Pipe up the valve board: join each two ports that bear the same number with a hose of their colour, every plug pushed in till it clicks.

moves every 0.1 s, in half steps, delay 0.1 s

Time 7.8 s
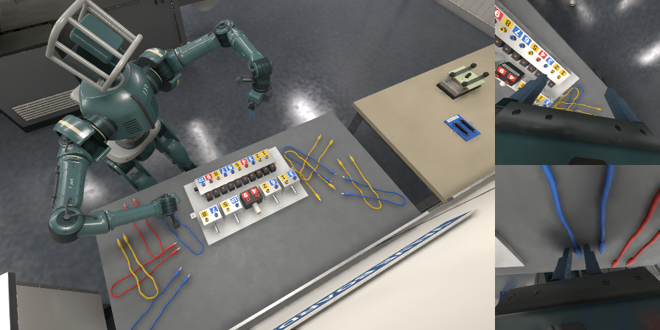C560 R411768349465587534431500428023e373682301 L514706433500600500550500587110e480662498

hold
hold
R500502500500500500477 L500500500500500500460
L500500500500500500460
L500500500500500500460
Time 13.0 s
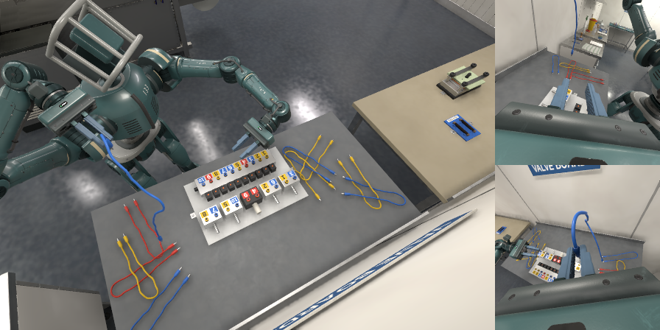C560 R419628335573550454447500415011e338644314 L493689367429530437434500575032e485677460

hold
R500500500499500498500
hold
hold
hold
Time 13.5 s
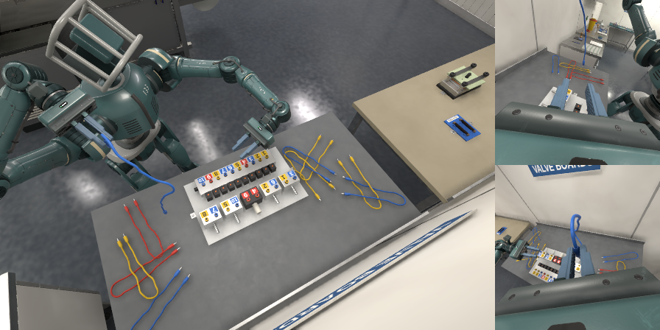C560 R419628335574550454447500415011e338644313 L493689367429530437434500575032e485677460

hold
hold
hold
hold
hold
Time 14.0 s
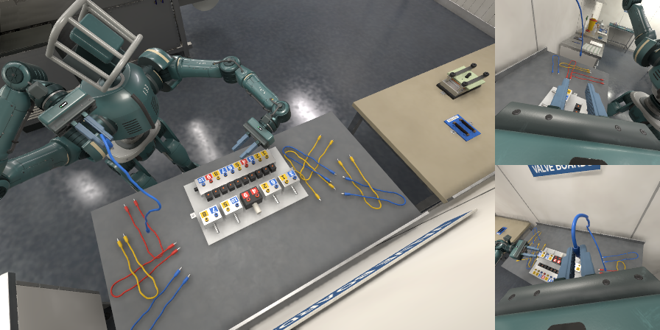C560 R419628335574550454447500415011e338644313 L493689367429530437434500575032e485677460

hold
hold
hold
hold
hold
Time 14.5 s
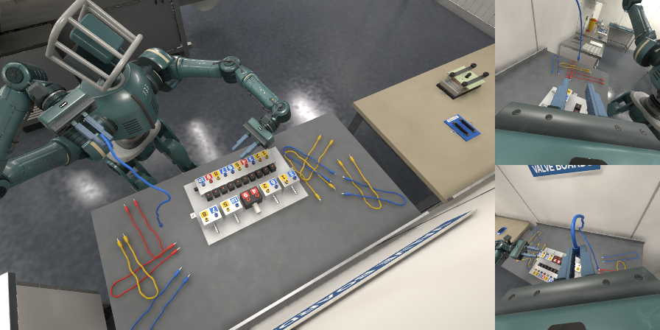C560 R419628335574550454447500415011e338644313 L493689367429530437434500575032e485677460

hold
hold
hold
hold
hold
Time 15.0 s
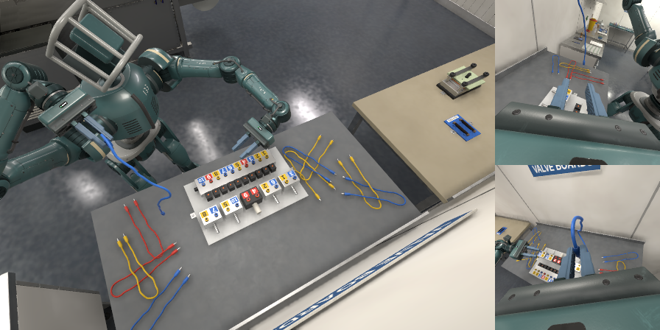C560 R419628335574550454447500415011e338644313 L493689367429530437434500575032e485677460

hold
hold
hold
hold
hold
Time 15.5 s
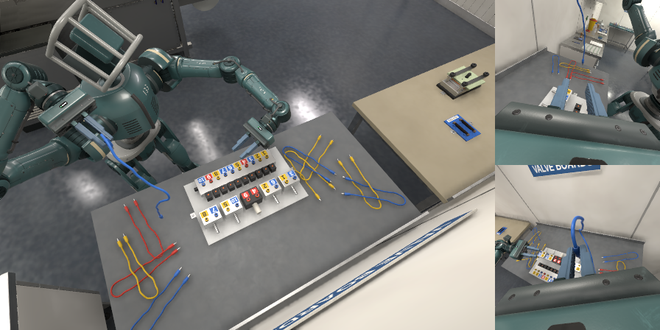C560 R419628335574550454447500415011e338644313 L493689367429530437434500575032e485677460

hold
hold
hold
hold
hold
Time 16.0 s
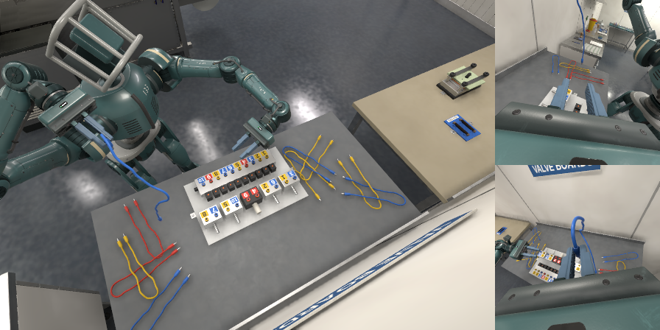C560 R419628335574550454447500415011e338644313 L493689367429530437434500575032e485677460

hold
hold
hold
hold
hold
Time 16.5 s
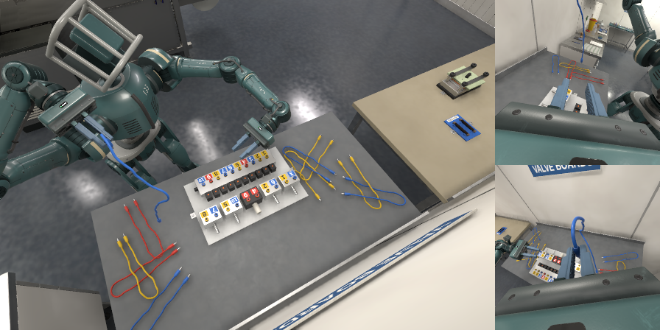C560 R419628335574550454447500415011e338644313 L493689367429530437434500575032e485677460

hold
hold
hold
hold
hold
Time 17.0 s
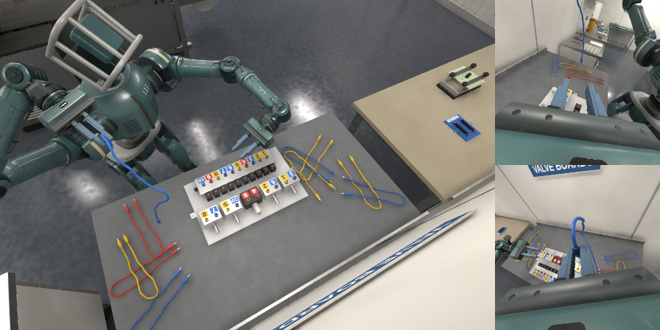C560 R419628335574550454447500415011e338644313 L493689367429530437434500575032e485677460

hold
hold
hold
hold
hold
hold
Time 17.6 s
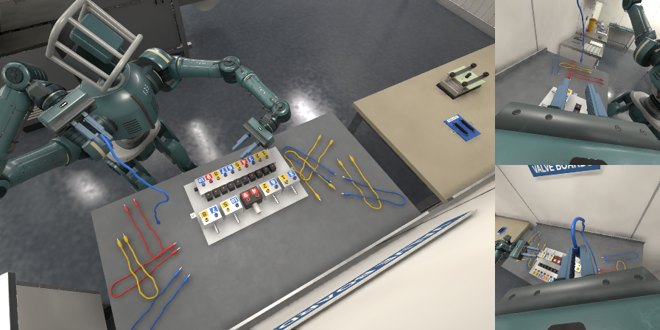C560 R419628335574550454447500415011e338644313 L493689367429530437434500575032e485677460

hold
hold
L477508487501496497500
L451518472504492495500
L418528453508488494500e501482527
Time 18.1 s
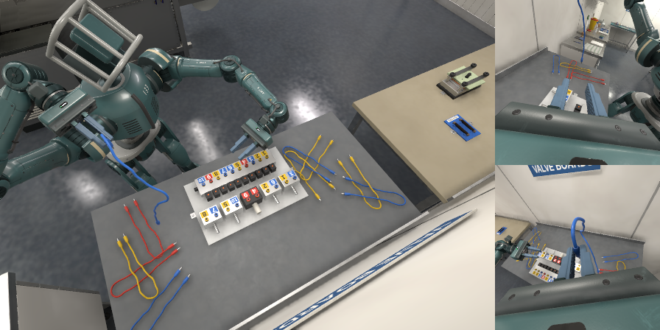C560 R419628335574550454447500415011e338644313 L488691365431532435432500573032e486676463

L400534440509484491500e498476517
L389538437509480491500e496472505
L386540436509480491500e492470489
L386540436510480493500e487464466
L387540433510482493500e477456444
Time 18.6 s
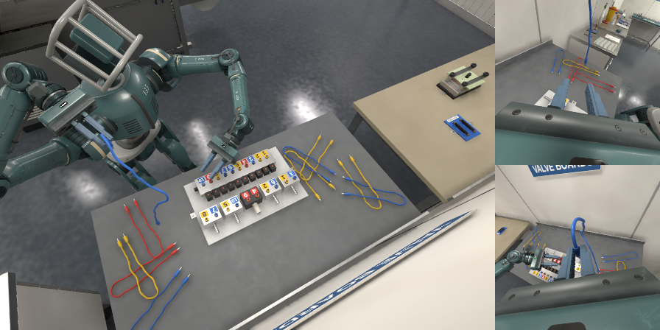C560 R419628335574550454447500415011e338644313 L463700350443542429422500563032e485671464

L387540433511482492500
L389542432511482492500
L397544430509482495500
L410548428507486496500
L434544436
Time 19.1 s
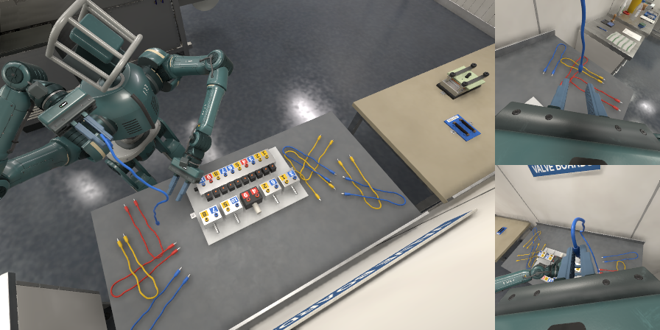C560 R418628335574550454447500415011e338644313 L433712331458552426413500549032e472657440

L459534449502496499500
L481520469500498500500
L492508486
hold
hold
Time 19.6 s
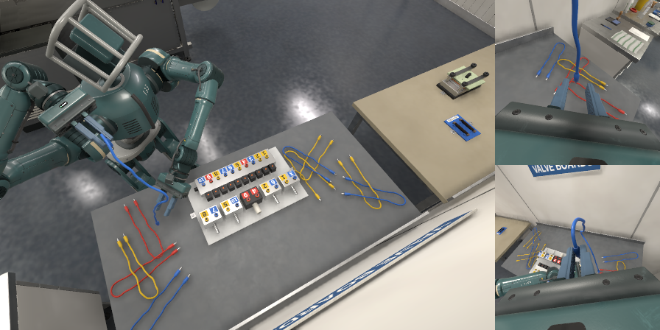C560 R419628335574550454447500415011e338644313 L427717323460553425412500547032e467659431

hold
hold
L495508487
L488516473502500499500
L481522465
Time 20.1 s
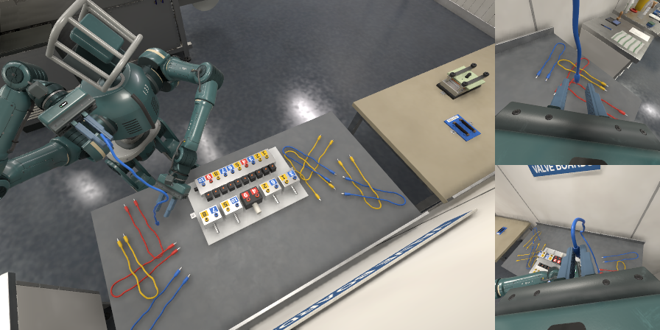C560 R419628335574550454447500415011e338644313 L427718321460553425412500547032e467660430

L482522466502500499500
L487518475
L492512484
L496506493
hold
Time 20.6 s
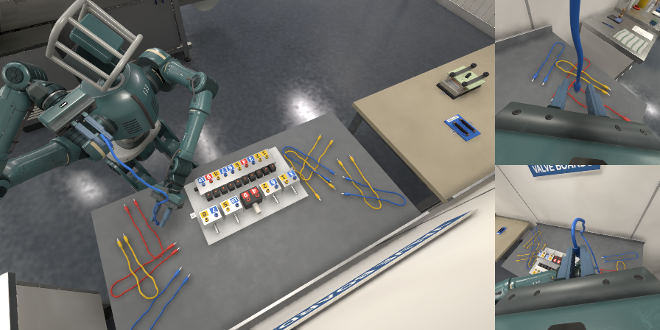C560 R419628335574550454447500415011e338644313 L423723315460554426412500548032e462665422

hold
hold
hold
L500500500500500500468
hold
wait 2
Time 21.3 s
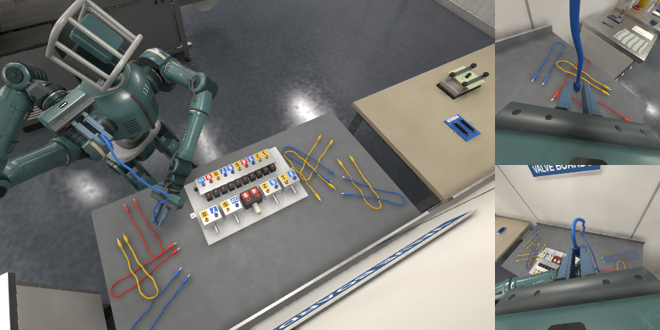C560 R419628335574550454447500415011e338644313 L423723315460554426412500548013e462665423

hold
hold
R502512495 L514502506505494497500
R507532487500498500500 L540506515516484492500
R512560476500496500500 L571508528527470488500
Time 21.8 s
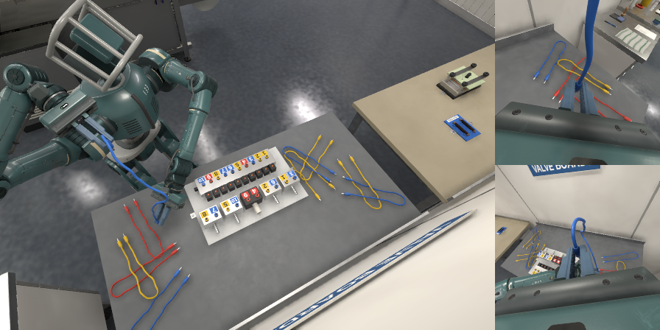C560 R419631334574550455448500415011e337646312 L427723316465558427410500543011e460660423

R518586466500494500500 L604510542538458486500
R521602459500494500500 L627508550537450489500
R523606458500494500500 L631506550527446495500
R523608458500494500500e464576483 L630508549510446497500e483466516
R521608459500494500500 L626514546490446498500
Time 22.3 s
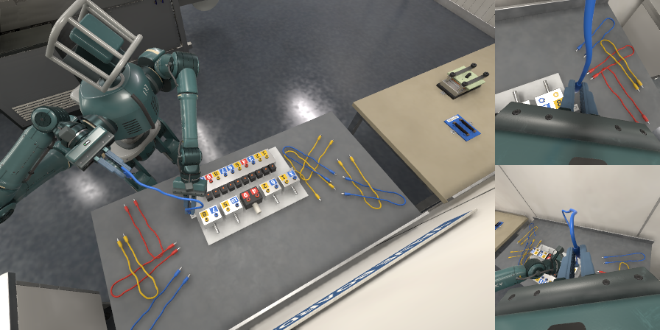C560 R424654325576550458452500412011e333661306 L454725327496577436400500505011e449644425

R521608459500494500500 L602536534476456497500
R520606457500494500500 L559568516469476496500
R522606456500494500500 L522578502473492496500e556564495
R522606456500494500500 L506562499482498496500e552562500
R521604459500494500500 L502536499491498496500e533542503
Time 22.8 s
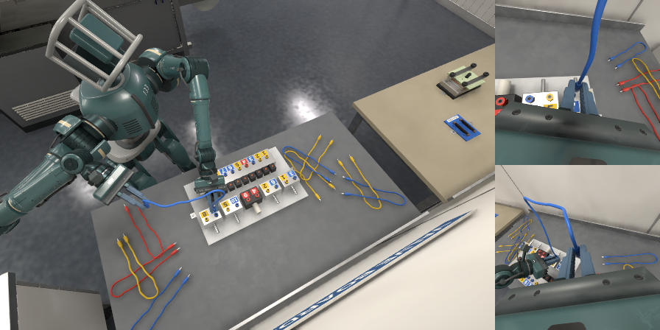C560 R429682314578550463457500410011e323680305 L472738333515562423402499480011e456649427

R518600461500494500500 L498518501
R516584466 L497504499498500501500
R512560476500498500500 L499500498
R507534487
hold
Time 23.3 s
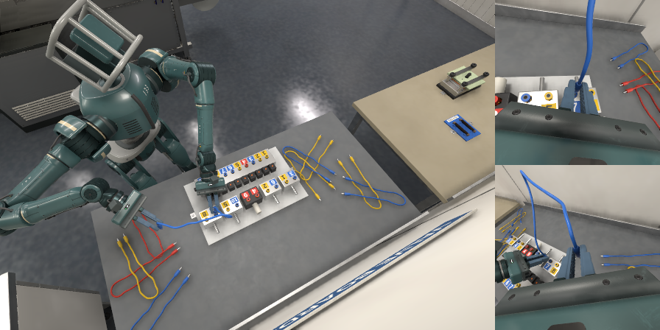C560 R433704306580550466460500408011e318688307 L472742332516560421402500480011e461655427

hold
R500498500
hold
hold
hold
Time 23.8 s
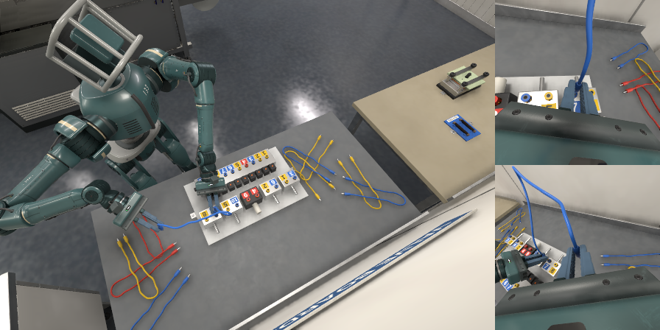C560 R434705306580550466460500408011e317688307 L472742332516560421402500480011e461655427

hold
L501502502497500499500
L500504504
L500508504497500499500e519514510
L501508502
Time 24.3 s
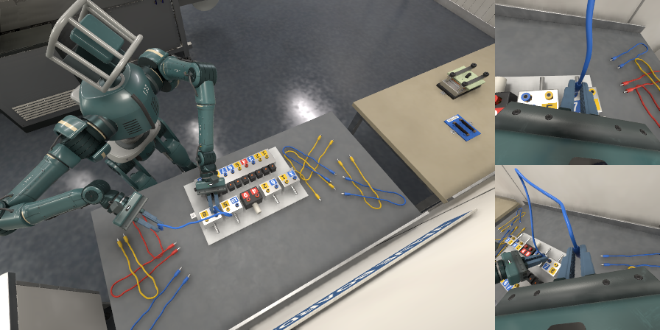C560 R434704306580550466460500408011e318688307 L472743333517558420402500480011e463656428

L500514500
L500518500
L500522500e514526501
L500528500503500501500e514528501
L500538500505500502500
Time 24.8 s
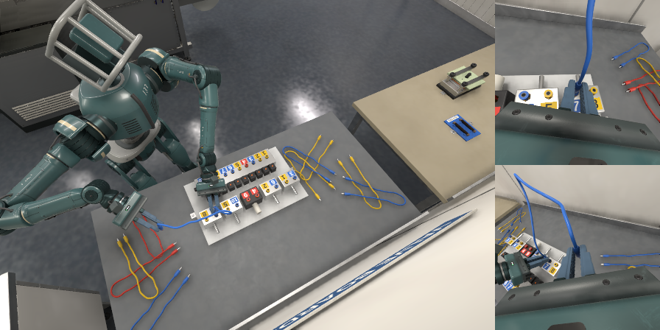C560 R433704306580550466460500408011e317688307 L472746333517557420402500480011e466661429

L502542499506500503500
L502546499508500502500
L502550499e504528491
L500556500
L500556500
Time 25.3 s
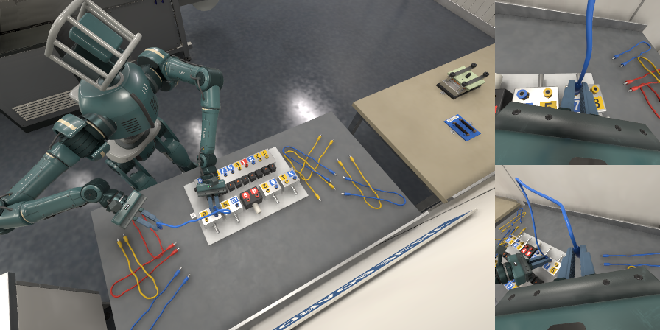C560 R433704306580549465460500408011e317688307 L472748333517557419402501480011e468664430

L501538502e502518495
L501524502509500504500e501508497
L501510502506500503500e495492498
L501498502504500503500
L501496502
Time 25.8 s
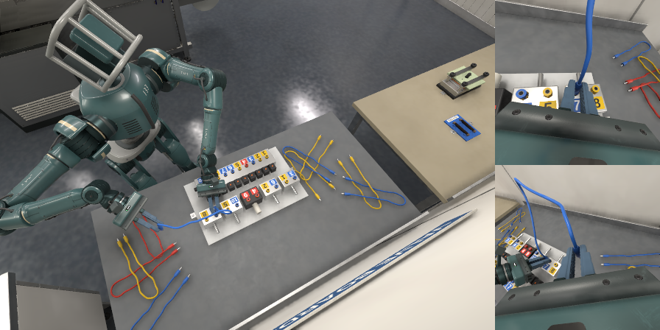C560 R433705306580550466460500408011e317688307 L472748333517557420402500480011e469665431

hold
L501494502
hold
hold
Le493490495
Le485482490
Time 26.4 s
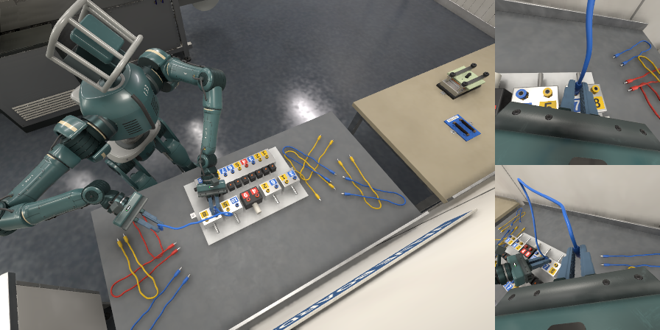C560 R434705306580550466460500408011e318688307 L472748333516558420402500480011e468663430

Le479478486
L501496502500500500512e478480484
hold
R501498502 L499500503
R505482509 L498498508
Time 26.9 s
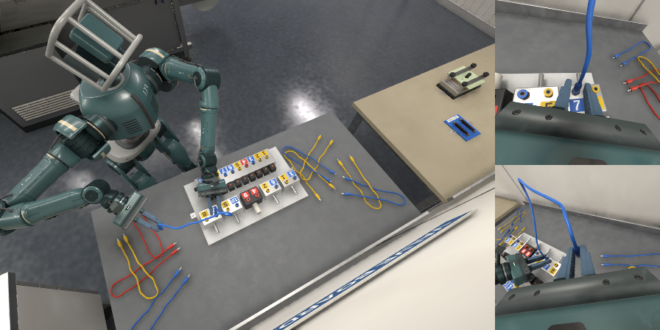C560 R434704306580550466460500408011e318688307 L472747333516558420402500480023e465660428

R512458518500502500500 L496488518
R524432541500506500500 L495470530509500500500
R535416561500510500500e584422475 L495460537520502503500
R530434556500510500500 L499464528522502504500
R520464537498508501500 L505478518518504504500
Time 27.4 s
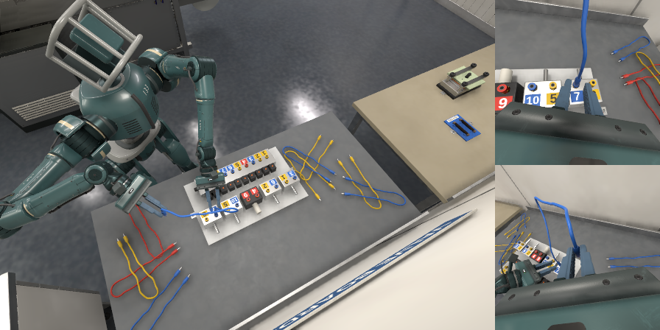C560 R439690315578550462456500410011e328679303 L471741339515565425402500480023e462651430

R515486524500504500500 L509484509513506502500
R515492519500504500500 L510486506510506502500
R514492522 L507484505510506502500
R513490525500504500500 L505482504511506503500
R512490523 L510484506510506502500e503492510
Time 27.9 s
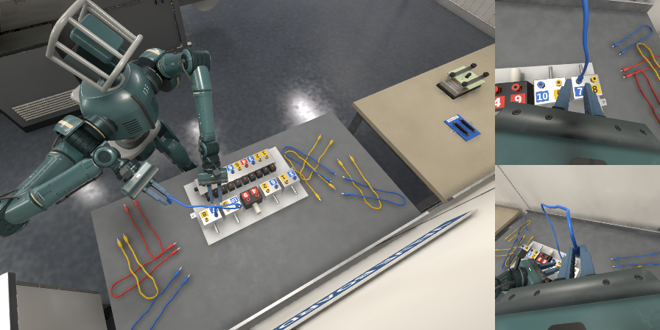C560 R443686323576550458452500412011e341667302 L474736342509574433401500486023e457644432

R514490522499504498500 L514486509512504501500e509496513
R515490524499504498500 L517484511512504501500
R530492552500508500500 L533462519514512501500
R550494585500514500500e626420537 L554434528519522501500e550510560
R565496608500518500500e656408562 L572418537510524502500e565520579
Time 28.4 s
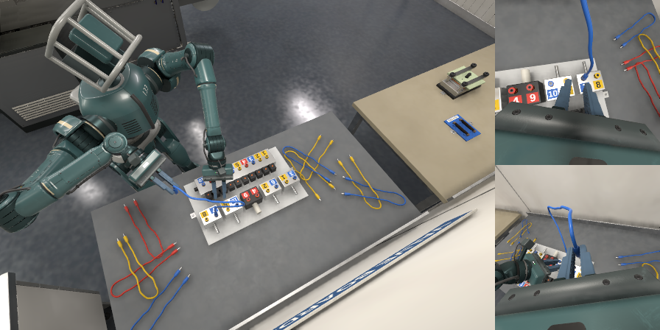C560 R448684331574550455447500415011e351660303 L479729345504581441400500493023e460643436

R567494614500518500500e657422582 L578416540496522500500
R565494613500518500500e647440596 L576414536480520501500
R562496612500518500500e633456608 L574412533471518502500
R564500611500516500500e619470618 L575412535468516504500
R564506611500516500500e606484623 L575410535468516504500
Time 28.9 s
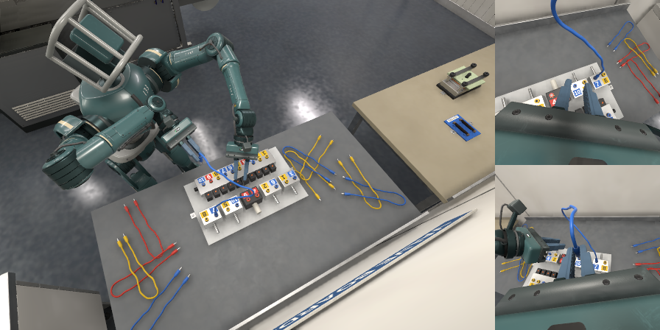C560 R466682360565550442433500425011e390642325 L498706354492573432401500512023e475650458

R556532601500514500500e586488627 L575410535467516506500
R548562586500512500500e572506614 L573410536468516508500
R532592556499508498500e562530578 L571412535468516508500
R517616527e556550541 L567416532470516507500
R506626506e546558518 L553436524476512506500
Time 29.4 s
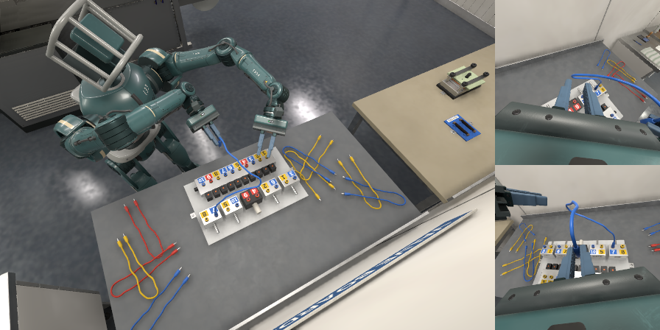C560 R478697382558550435425500434011e412642354 L518683364477550417403500526023e483662468

R502626499e542560514 L535458515484508504500
R500622500 L518480508492504502500
R500622500e538574512
R500618500e535582511 L500500500
R500610500e529578512
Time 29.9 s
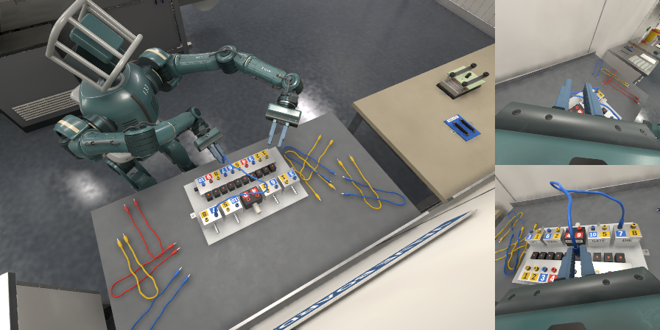C560 R478730382558550435426500433011e423659358 L524675367471541413405500531023e483666462

R500586500e520560512
R500558500e512544505
R500532500e506530499
R500514500
hold
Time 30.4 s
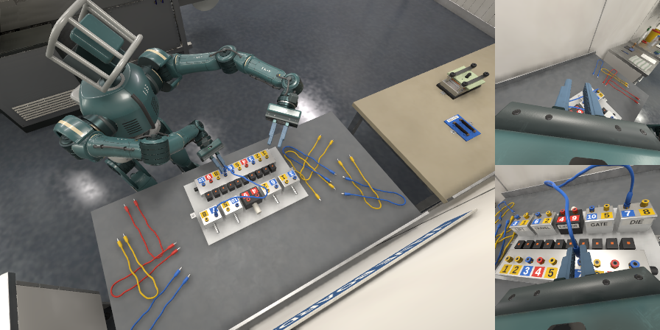C560 R478747382558550436426500433011e428673360 L524675367472541413405500531023e483666462

hold
hold
hold
R500500500500502500500
R500502500
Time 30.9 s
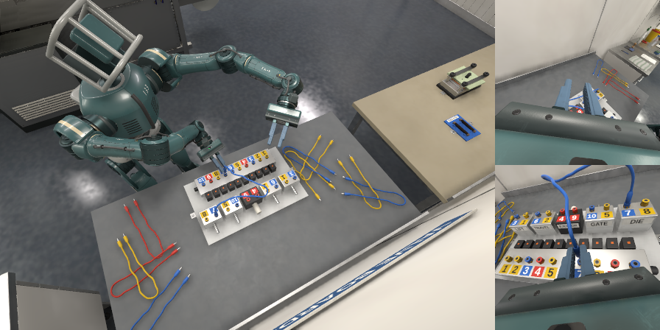C560 R478747382558550435425500433011e428674360 L524675367472541413405500531023e483666462

R500508504498500501500
R500512504
R500514504e504518503
R500514500e502528492
R500516500e502526490
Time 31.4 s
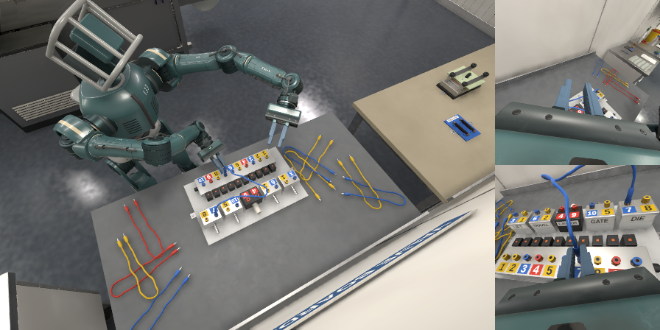C560 R478750383558550435425499433011e429678360 L524675367472541413405500531023e483666462

R500520500e502526495
R500526500
R500530500502500504500
R500536500
R502540499506500506500
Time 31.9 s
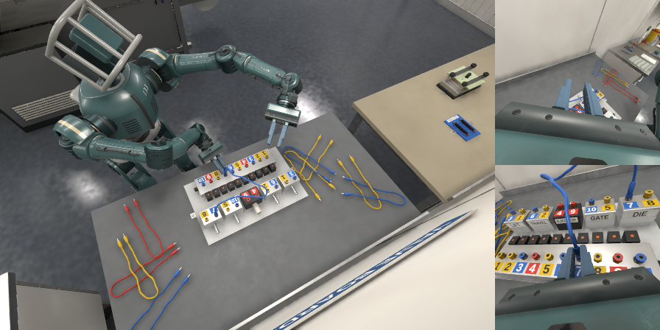C560 R478753383558547434425499434011e429682361 L524674367472541413405500531023e483666462

R501542497
R502542499509498509500
R502546499e499524489
R502542499e498530483
R500528500507498510500e497528477
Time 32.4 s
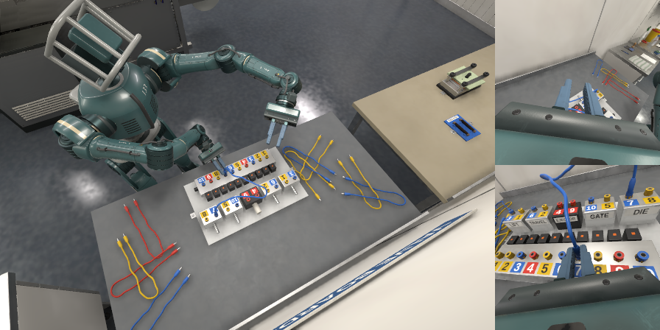C560 R478754383558546433425500434011e429684361 L523674367472541413405501531023e483666462

R500514500e495510478
R500502500506498506500
R500494500
R500492500
hold
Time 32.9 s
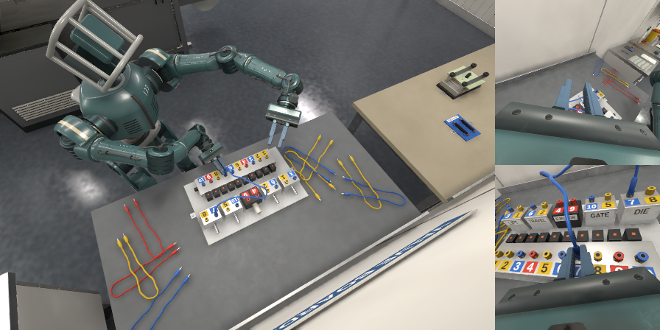C560 R478754383558550435425499433011e429686358 L524675367472541413405500531023e483666462

hold
hold
hold
hold
R498494501497500499511
R496494502
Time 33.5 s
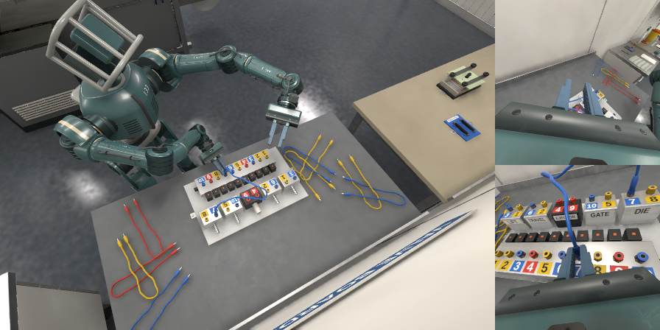C560 R478754383557551436426499433011e429685357 L524675367472541413405500531023e483666462

R490490510499500498500
R484488520502500499500
R479470525504500503500
R478450523508500507500
R483428516513500511500
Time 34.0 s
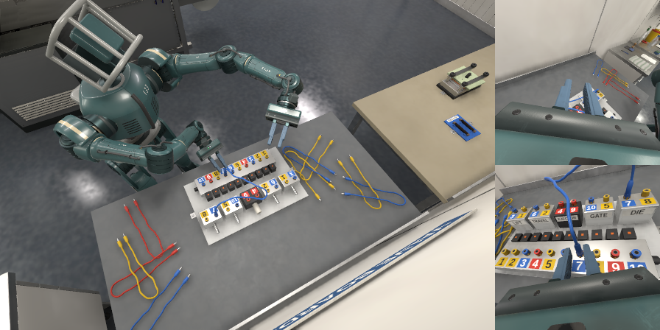C560 R475748387557551436426500433022e429681357 L524675367472541413405500531023e483666462

R490410510516500514500e483440468
R494392506517502516500e474410473
R496380505518502517500e464386483
R497374504518502517500e458398481
R496372502517502516500e455412483
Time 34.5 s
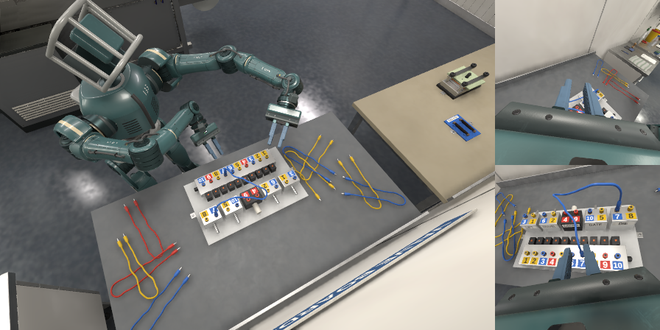C560 R473725389550566444425500434022e423664352 L524675367472541413405500531023e483666462

R495372498517502516500e453422484
R489376492517502516500e451432481
R464394471521502518500e438440460
R438420447522502520500e428458434
R418458426521502518500e426486408
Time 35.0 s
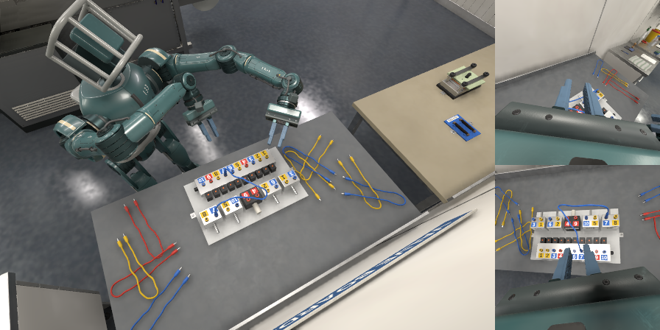C560 R470693386538581455424500435022e410644346 L524675367472541413405500531023e483666462

R406492417520502516500
R401514412517502516500
R398522411517502516500
R398530411518502517500
R399536413519502519500
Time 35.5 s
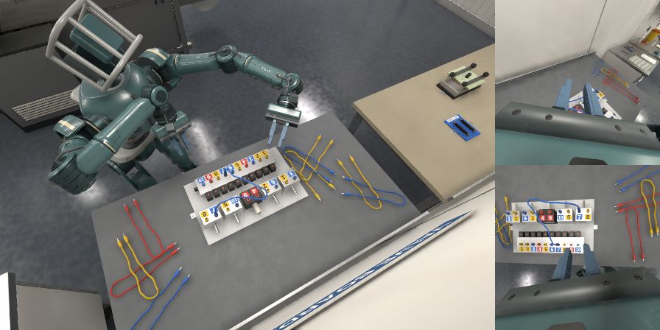C560 R443690364524593473423501436022e384649316 L524675367472541413405500531023e483666462

R400544415520502521500
R404550417523502522500e384568439
R406558421526504523500e382572452
R408564425526504523500
R409568426527502524500
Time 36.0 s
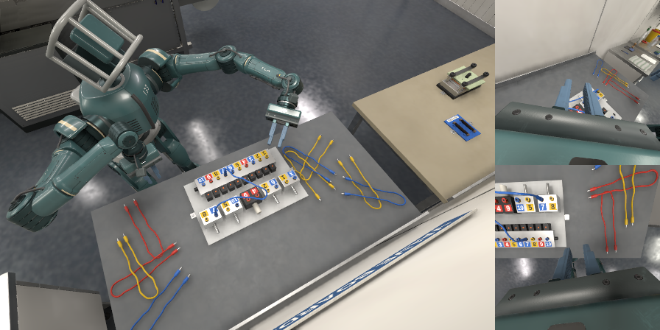C560 R420700344509599491422501437022e360663302 L524675367472541413405500531023e483666462

R410570428528502523500
R410568430528502523500
R410568430528502523500
R415570430528502523500
R420576434528502523500
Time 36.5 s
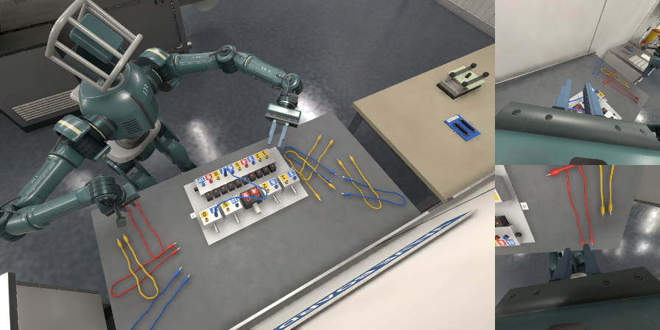C560 R396718325488598517421501439022e331682302 L524675367472541413405500531023e483666462

R430588445526500523500
R445600457522500520500
R465610473517500516500
R482608487515500510500
R494592497511500508500
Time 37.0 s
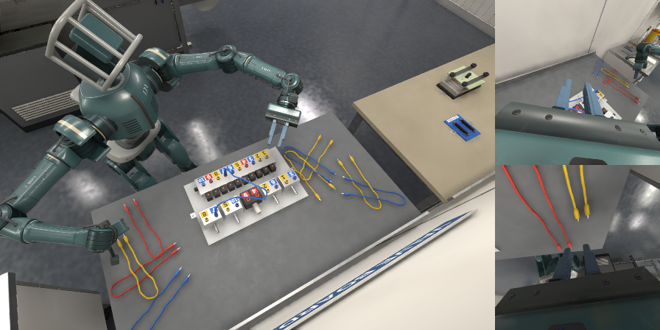C560 R380742313471588538420500440022e322688305 L524675367472541413405500531023e483666462

R499570498506500506500
R503542501
R501520502500502500500
hold
hold
